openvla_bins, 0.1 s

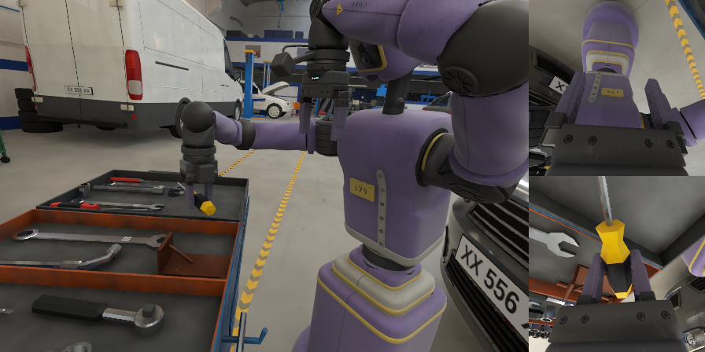R -142 54 560, -6 95 29, 80 -13 59, 29. L 95 -80 443, -3 95 31, -53 -28 80, 68. Camera 970, 7 -95 -30

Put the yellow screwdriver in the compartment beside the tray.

129 129 124 129 113 124 1 128 128 128 128 128 128 255
